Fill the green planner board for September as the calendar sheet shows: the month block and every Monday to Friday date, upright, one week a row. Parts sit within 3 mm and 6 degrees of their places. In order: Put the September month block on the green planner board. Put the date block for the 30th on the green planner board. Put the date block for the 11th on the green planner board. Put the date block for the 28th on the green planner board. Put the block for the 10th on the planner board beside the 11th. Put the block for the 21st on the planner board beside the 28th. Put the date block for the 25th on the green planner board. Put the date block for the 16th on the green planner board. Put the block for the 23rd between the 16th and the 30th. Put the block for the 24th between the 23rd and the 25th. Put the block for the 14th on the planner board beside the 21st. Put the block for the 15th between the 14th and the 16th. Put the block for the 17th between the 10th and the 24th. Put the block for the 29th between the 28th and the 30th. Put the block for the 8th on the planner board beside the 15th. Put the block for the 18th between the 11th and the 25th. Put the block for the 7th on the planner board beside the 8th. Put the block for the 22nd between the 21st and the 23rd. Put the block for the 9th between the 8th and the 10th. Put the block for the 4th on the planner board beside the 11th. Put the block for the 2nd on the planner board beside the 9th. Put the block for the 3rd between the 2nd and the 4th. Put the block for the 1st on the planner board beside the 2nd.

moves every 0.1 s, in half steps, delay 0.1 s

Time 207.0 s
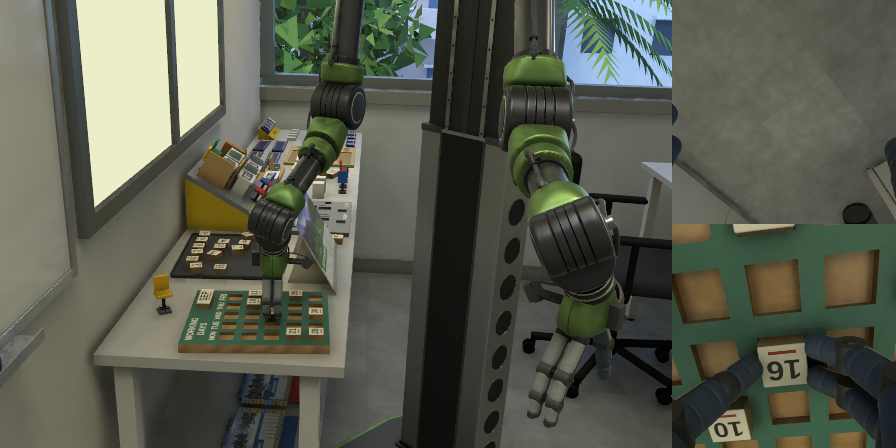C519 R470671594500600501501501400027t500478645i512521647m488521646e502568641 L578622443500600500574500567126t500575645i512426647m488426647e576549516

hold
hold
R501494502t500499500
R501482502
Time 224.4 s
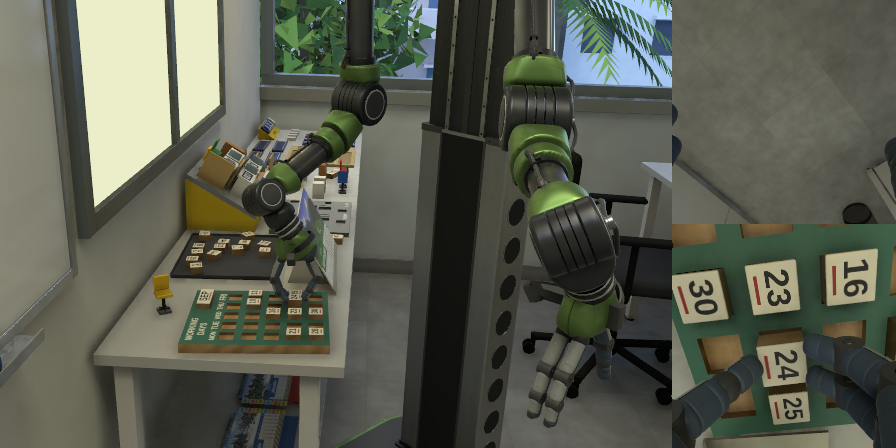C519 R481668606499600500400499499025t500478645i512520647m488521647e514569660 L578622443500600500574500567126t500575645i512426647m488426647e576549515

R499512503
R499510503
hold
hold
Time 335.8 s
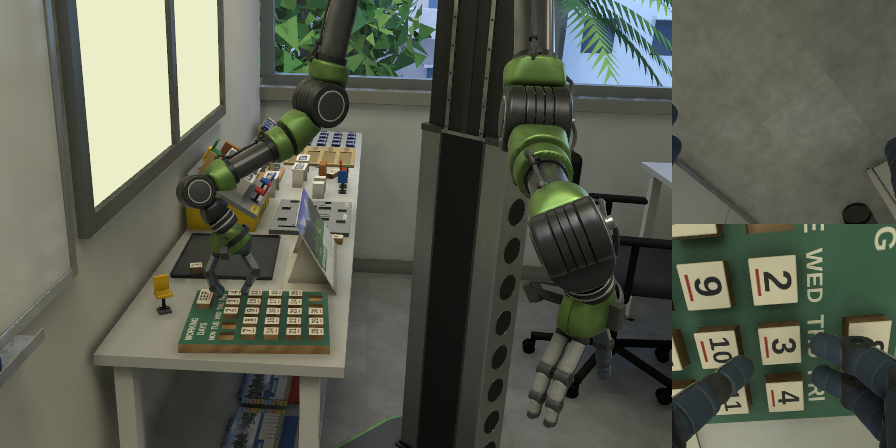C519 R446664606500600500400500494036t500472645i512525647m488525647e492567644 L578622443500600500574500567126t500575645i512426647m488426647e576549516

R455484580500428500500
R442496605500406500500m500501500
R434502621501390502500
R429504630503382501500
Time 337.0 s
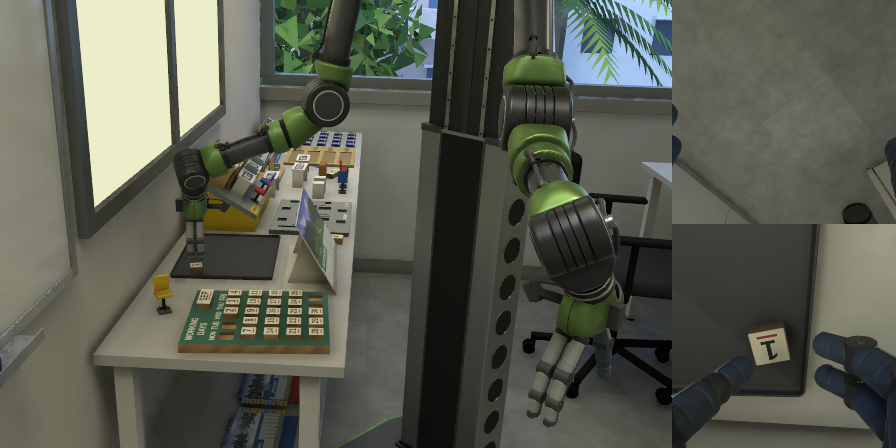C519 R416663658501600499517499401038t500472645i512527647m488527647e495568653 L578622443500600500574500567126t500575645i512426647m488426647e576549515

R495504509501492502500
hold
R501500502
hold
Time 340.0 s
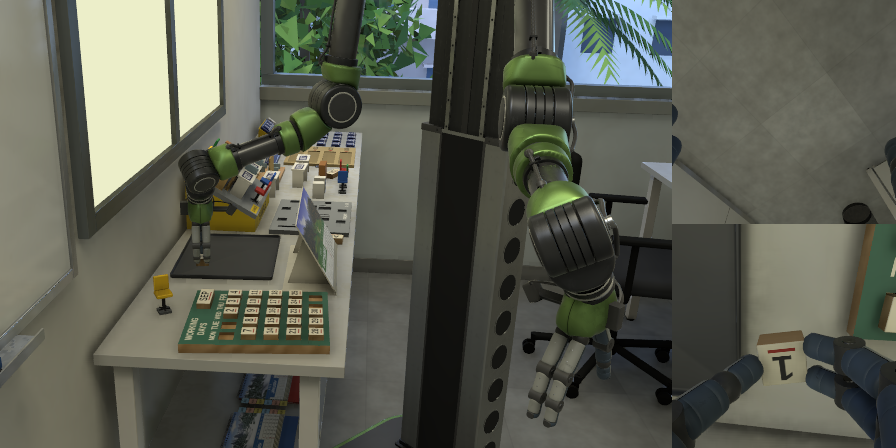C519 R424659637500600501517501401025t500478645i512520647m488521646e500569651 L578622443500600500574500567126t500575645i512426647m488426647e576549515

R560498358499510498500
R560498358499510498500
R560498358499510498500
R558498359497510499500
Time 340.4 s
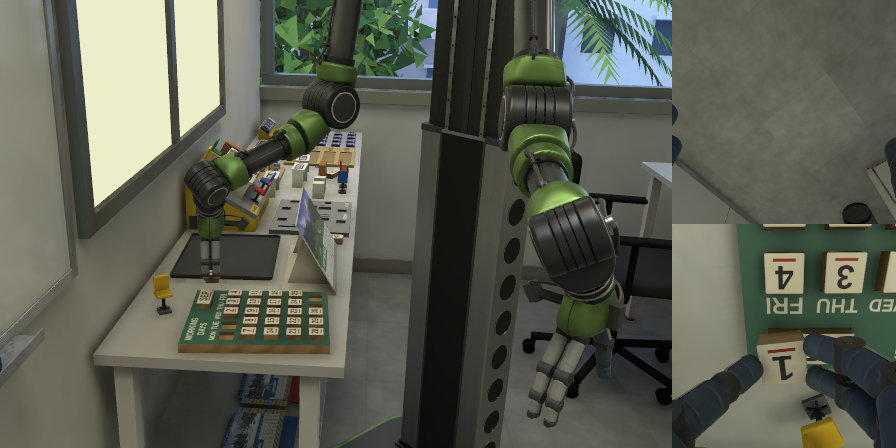C519 R434659613500600501511501401025t500478645i512520647m488521646e497568645 L578622443500600500574500567126t500575645i512426647m488426647e576549516

R555498368497510499500
R548502382497508499500
R536514411497506499500
R525526442
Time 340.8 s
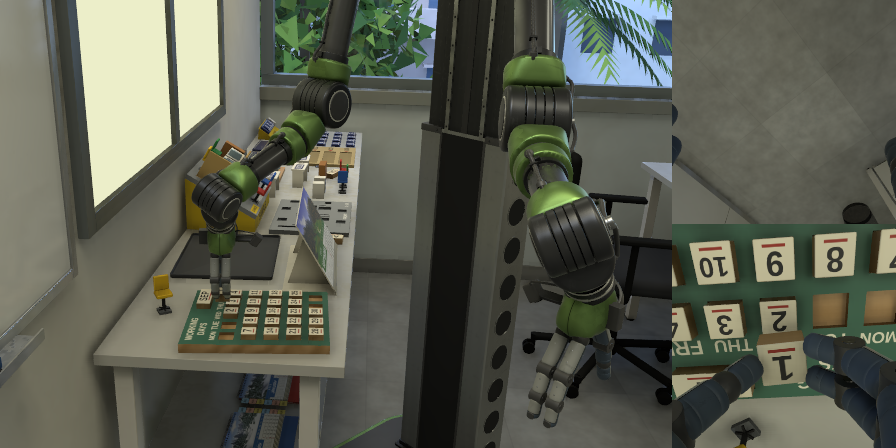C519 R444659590499600501506501400025t500478645i512520647m488521646e493565634 L578622443500600500574500567126t500575645i512426647m488426647e576549516

R514532470499504498500
R506528489
R501518497
hold
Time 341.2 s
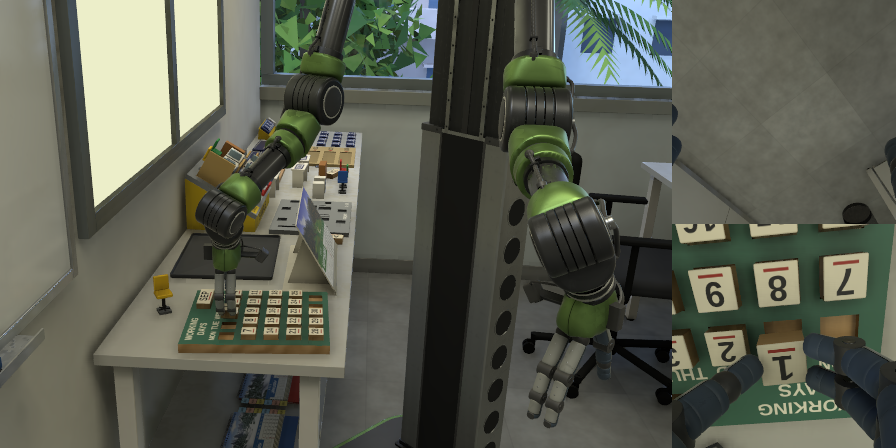C519 R447664581500600500503500400025t500478645i512520647m488521646e489562625 L578622443500600500574500567126t500575645i512426647m488426647e576550516

hold
hold
hold
R499504503
R500510504498502501500
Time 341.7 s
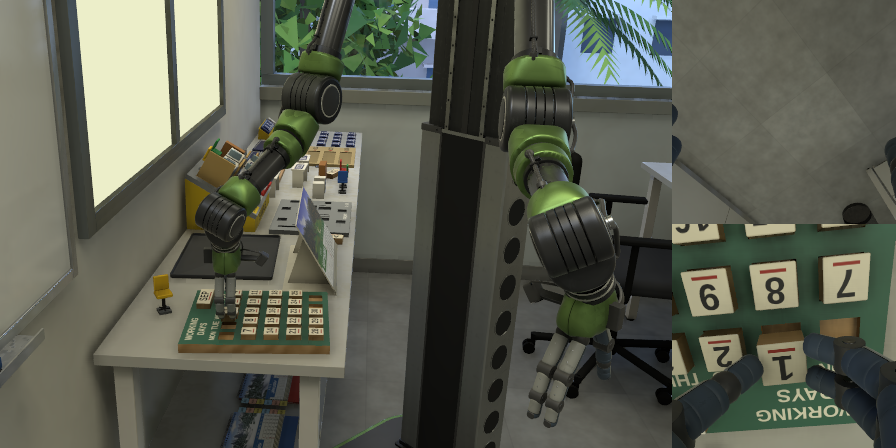C519 R447665581500600500503500400025t500478645i512520647m488521646e488562624 L578622443500600500574500567126t500575645i512426647m488426647e576550516

R500516504
R500518504
R499518503
R501516502
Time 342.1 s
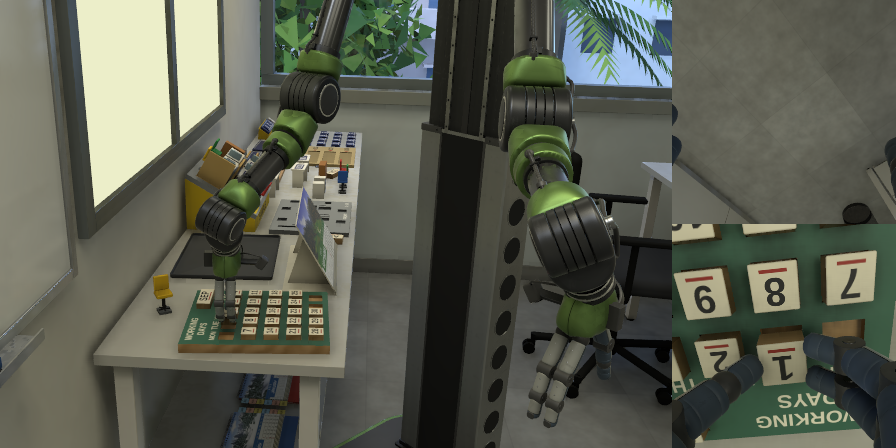C519 R447667582500600500502500400025t500478645i512520647m488521646e487561622 L578622443500600500574500567126t500575645i512426647m488426647e576550516

R501512502
R501510502
hold
hold
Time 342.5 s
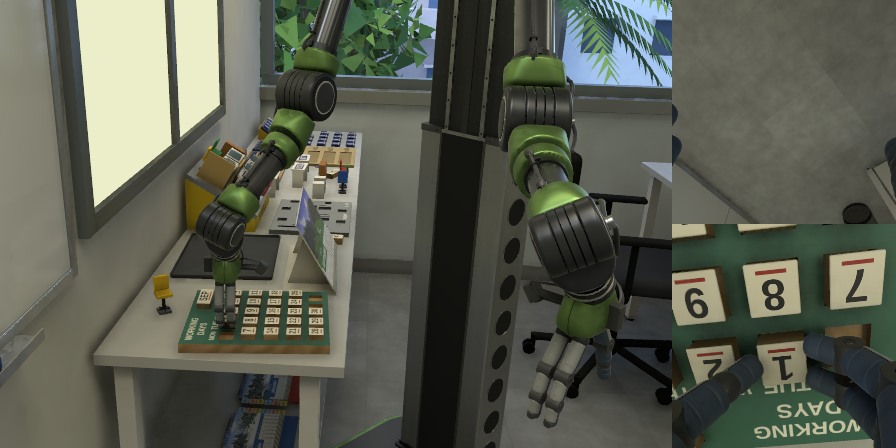C519 R447670581500600500502500400025t500478645i512520647m488521646e485559619 L578622443500600500574500567126t500575645i512426647m488426647e576550516

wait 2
Rt500505499i500495499m500495499
Rt500499500i500499500m500499500
Rt500499500i500501500m500502500
Rt500498500i500503500m500503500
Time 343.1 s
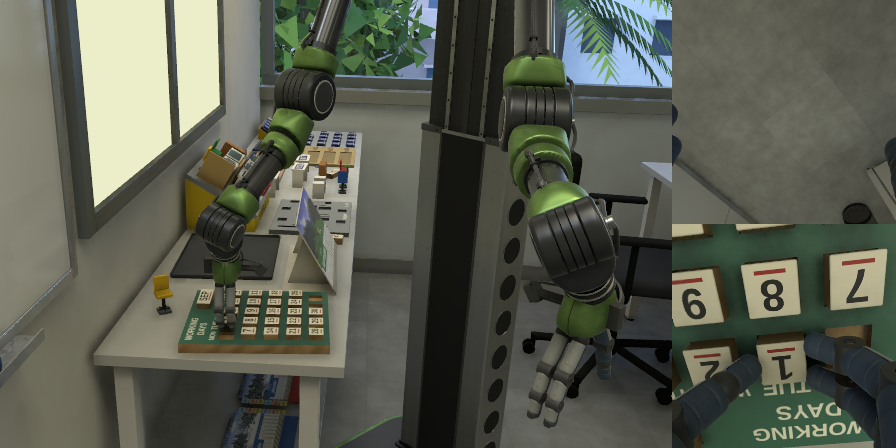C519 R447670581500600500502500400027t500477645i512521647m488521647e485559619 L578622443500600500574500567126t500575645i512426647m488426647e576550516

Rt500498500m500503500
hold
Rt500498500
Rt500498500
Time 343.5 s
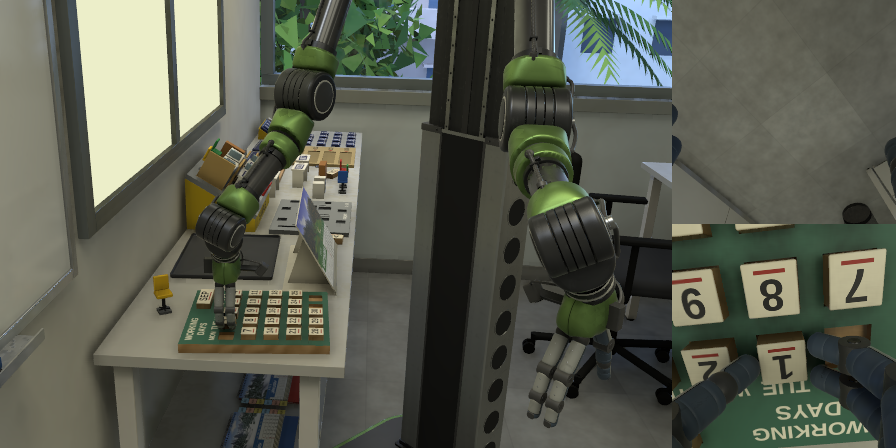C519 R447670581500600500502500400031t500476645i512523647m488524647e485559619 L578622443500600500574500567126t500575645i512426647m488426647e576550516

R500496504t500497500
R500490504
R502476504
R502458504500498500500t500498500
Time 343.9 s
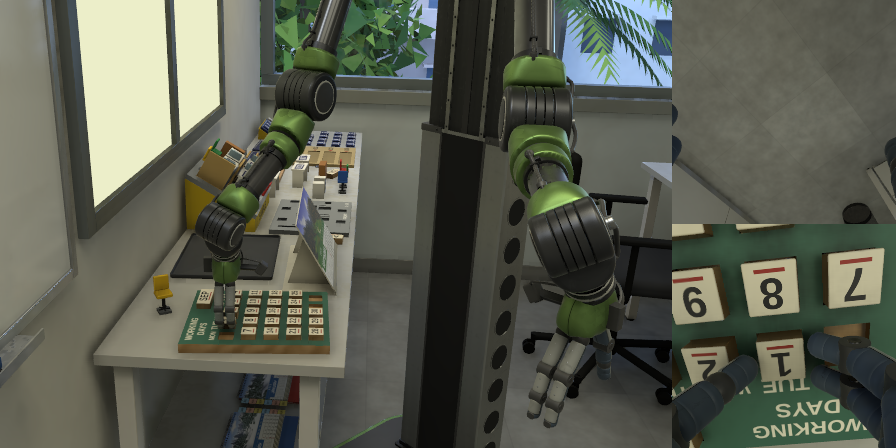C519 R447670581500600500502500400033t500474645i512523647m488524647e485559620 L578622443500600500574500567126t500575645i512426647m488426647e576550516

R508448499499492498500t500491500i500510499m500508499
R518446497500480496500t500484501i500518500m500517500
R536454492503460492500t500477501i500525500m500524500
R553460486506434489500t500480500i500522500m500522500
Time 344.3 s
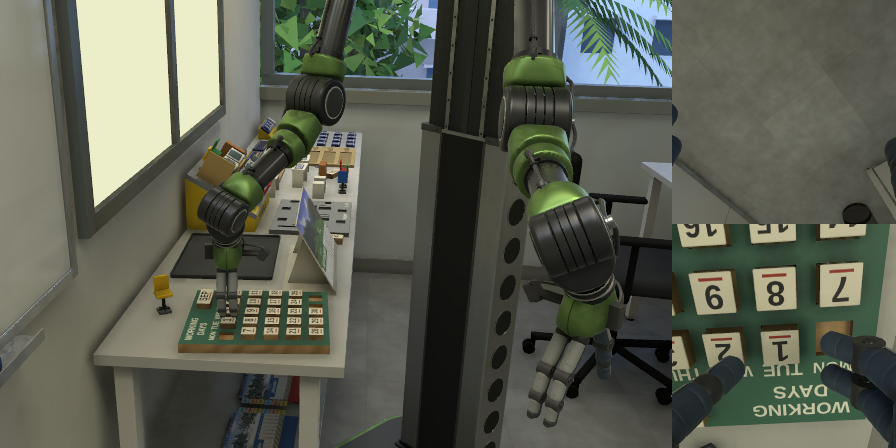C519 R449661581501600500509500400056t500462646i512535647m488535647e490563626 L578622443500600500574500567126t500575645i512426647m488426647e576550516

R568462487509414485500
R578458493515400483500
R580452505522394484500
R578444515529392486500
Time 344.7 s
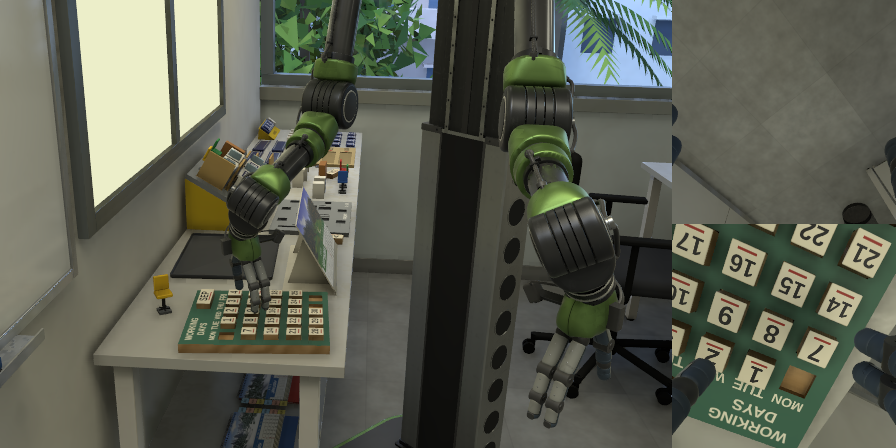C519 R460654579508599509557503418089t500446645i512552647m488552647e498566631 L578622443500600500574500567126t500575645i512426647m488426647e576549516

R571436524534392488500
R563426532539394490500
R553416538543394495500
R544406542548396500500
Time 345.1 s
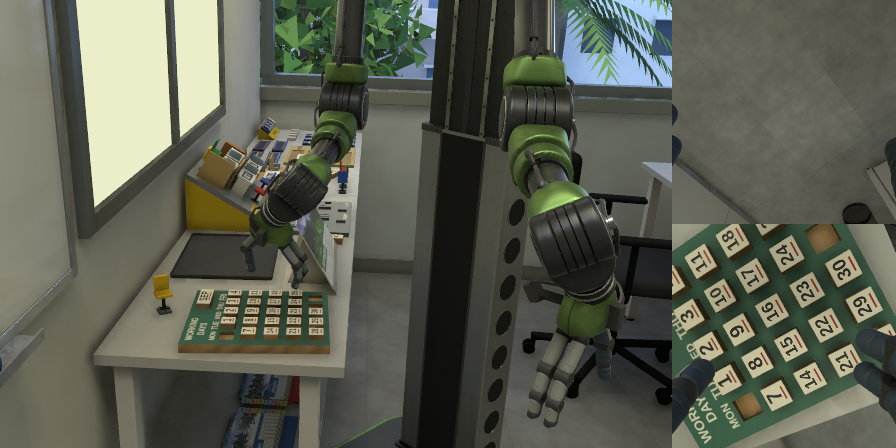C519 R472643583501595532595509470090t500446645i512553647m488553647e505568640 L578622443500600500574500567126t500575645i512426647m488426647e576550516

R533400543552402504500
R524396542551412509500
R517408536546430511500
R511430526534450509500
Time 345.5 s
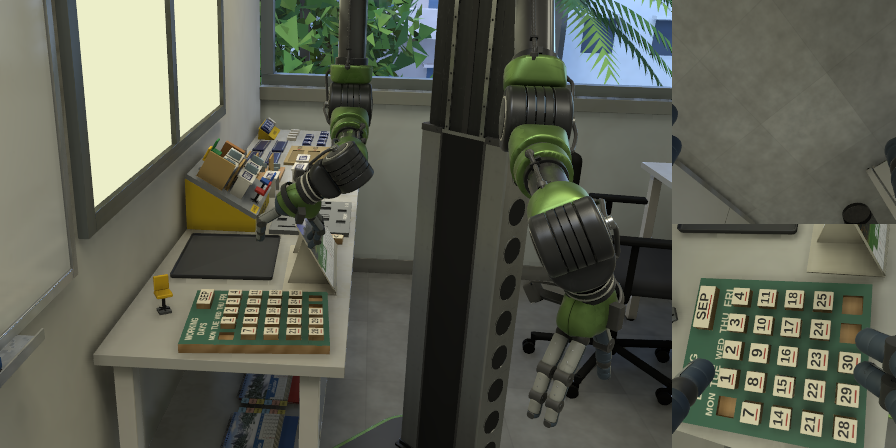C519 R477626590474581552595512529090t500446645i512553647m488553647e509569651 L578622443500600500574500567126t500575645i512426647m488426647e576549516

R505456517522470506500
hold
R500490504
hold
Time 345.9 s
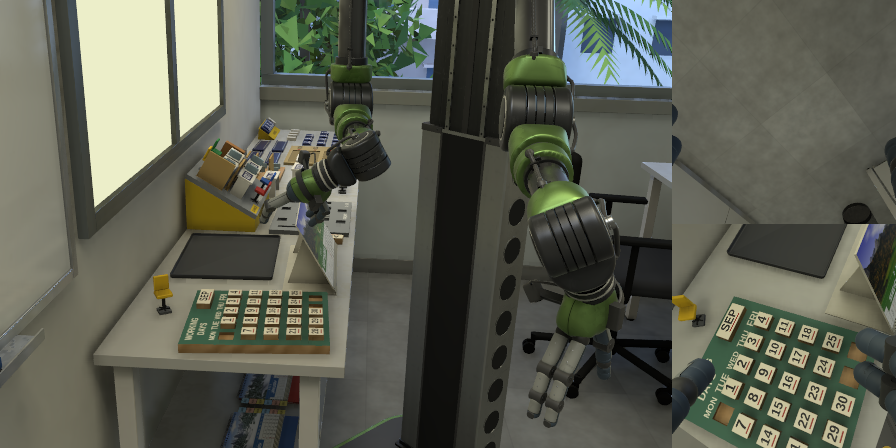C519 R478618593461573556588511547090t500446645i512553647m488553647e509569656 L578622443500600500574500567126t500575645i512426647m488426647e576549515

hold
hold
hold
hold
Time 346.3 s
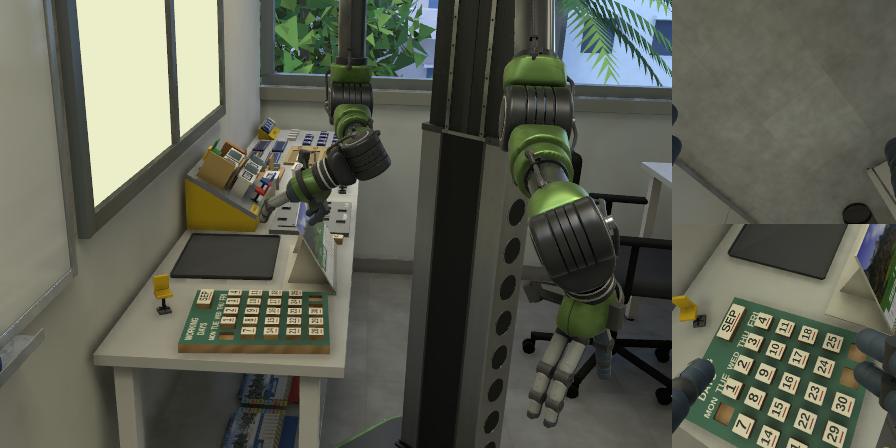C519 R478618593461573556588510547090t500446645i512553647m488553647e509569656 L578622443500600500574500567126t500575645i512426647m488426647e576549516

hold
hold
hold
hold
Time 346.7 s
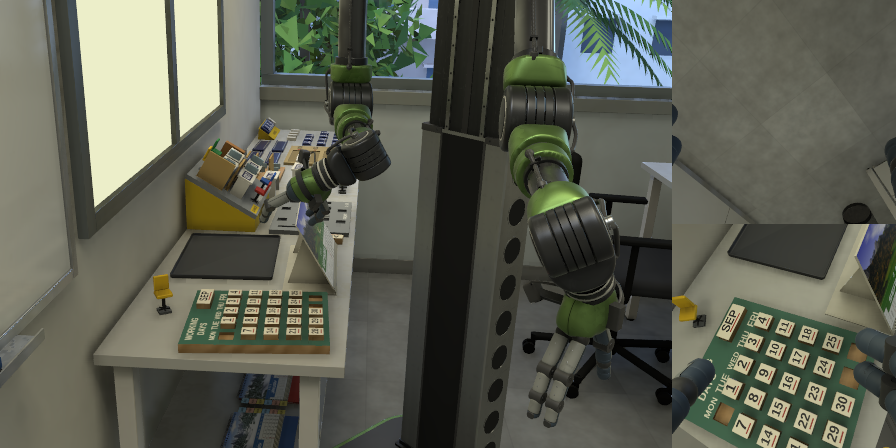C519 R478618593461573556588510547090t500446645i512553647m488553647e509569655 L578622443500600500574500567126t500575645i512426647m488426647e576549516

done
